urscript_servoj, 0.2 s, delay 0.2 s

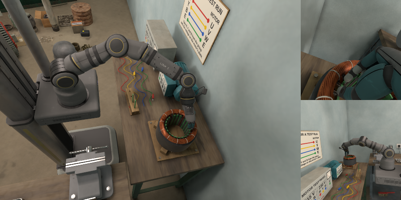R joints -9 59 -48 64 0 53 98, 583 -274 975, 25 -13 -96, -32 -95 4, 5, tips 13 27 104, 13 51 105, 5 36 60. Torso joints 579. Base. Camera 241 -567 1653, 22 55 -81, 97 -23 11
servoj([-0.1615, 1.0371, -0.8461, 1.1239, -0.0031, 0.9259, 1.7178])
rq_move(240)
set_thumb([0.013, 0.027, 0.104])
set_index([0.013, 0.051, 0.105])
set_middle([0.005, 0.036, 0.060])
set_torso([0.579])
set_base([0.000, 0.000, 0.0000])

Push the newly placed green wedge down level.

servoj([-0.1752, 0.9931, -0.8374, 1.1735, -0.0350, 0.8731, 1.6226])
rq_move(236)
set_thumb([0.013, 0.026, 0.104])
set_index([0.013, 0.052, 0.105])
set_middle([0.005, 0.037, 0.062])
set_base([0.000, 0.000, -0.0003])
